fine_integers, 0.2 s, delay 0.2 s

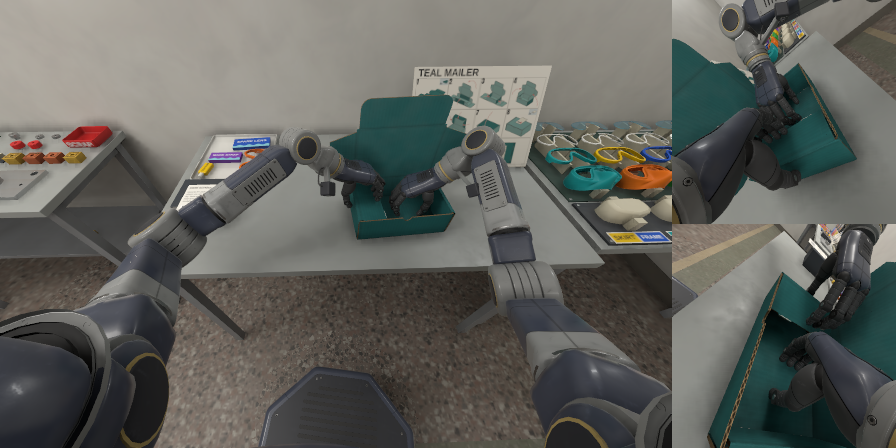R 581 -145 17, 1 0 -100, -3 100 0, 45, tips 15 17 124, 21 77 125, 4 77 125, -12 77 122, -28 80 109. L 565 -11 65, 11 -15 -98, -34 92 -18, 61, tips 15 -9 124, 21 -84 125, 4 -85 126, -13 -85 122, -28 -87 109. Base. Head 7 51. Camera 105 9 518, 63 7 -77, 11 -99 0
58137,-14473,1735,-499,31312,-42,4538,1534,1681,12449,2125,7723,12512,386,7715,12500,-1210,7737,12164,-2776,7999,10927,56451,-1149,6545,-5377,29998,-2563,6078,1472,-889,12437,2125,-8445,12546,421,-8488,12594,-1252,-8482,12167,-2773,-8710,10932,0,0,0,1148,8856

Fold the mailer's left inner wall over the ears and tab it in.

58094,-14500,77,-475,31401,-80,5352,1333,1326,12448,2079,8440,12625,372,7809,12596,-1210,7741,12160,-2773,7946,10924,56720,-201,4122,-4169,29864,222,4862,1477,-1791,12441,2127,-7893,12511,417,-8134,12526,-1253,-7535,12176,-2761,-7824,10954,-2,-5,0,1148,8856
